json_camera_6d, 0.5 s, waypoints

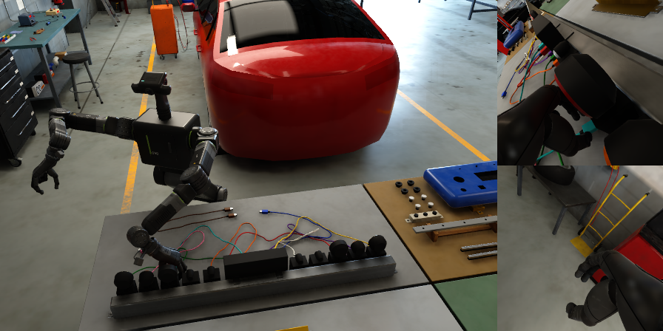R -877 102 1673, 9 89 44, -85 30 -43, 44, tips 15 17 124, 23 76 125, 7 76 126, -10 41 66, -21 39 60. L -291 428 1475, 3 85 52, -100 4 -1, 27, tips 15 -26 124, 24 -68 125, 6 -68 125, -10 -40 66, -21 -39 60. Base. Camera 1191, -3 -84 -55
{"right": {"position": [-0.877, 0.102, 1.673], "rotation": [0.512, 0.338, -0.790, -0.854, 0.297, -0.427], "gripper": 0.044, "thumb": [0.015, 0.017, 0.124], "index": [0.023, 0.076, 0.125], "middle": [0.007, 0.076, 0.126], "ring": [-0.010, 0.041, 0.066], "little": [-0.021, 0.039, 0.060]}, "left": {"position": [-0.291, 0.428, 1.475], "rotation": [0.032, 0.518, -0.855, -0.999, 0.043, -0.012], "gripper": 0.027, "thumb": [0.015, -0.026, 0.124], "index": [0.024, -0.068, 0.125], "middle": [0.006, -0.068, 0.125], "ring": [-0.010, -0.040, 0.066], "little": [-0.021, -0.039, 0.060]}, "base": [0.000, 0.000, 0.000]}

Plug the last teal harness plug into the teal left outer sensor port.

{"right": {"position": [-0.877, 0.102, 1.673], "rotation": [0.512, 0.337, -0.790, -0.854, 0.296, -0.427], "gripper": 0.044, "thumb": [0.015, 0.017, 0.124], "index": [0.024, 0.077, 0.126], "middle": [0.007, 0.076, 0.125], "ring": [-0.010, 0.041, 0.066], "little": [-0.021, 0.040, 0.060]}, "left": {"position": [-0.290, 0.444, 1.483], "rotation": [0.034, 0.519, -0.854, -0.999, 0.047, -0.012], "gripper": 0.028, "thumb": [0.015, -0.024, 0.125], "index": [0.024, -0.067, 0.125], "middle": [0.006, -0.068, 0.125], "ring": [-0.010, -0.040, 0.065], "little": [-0.022, -0.040, 0.059]}, "base": [0.000, 0.000, 0.000]}
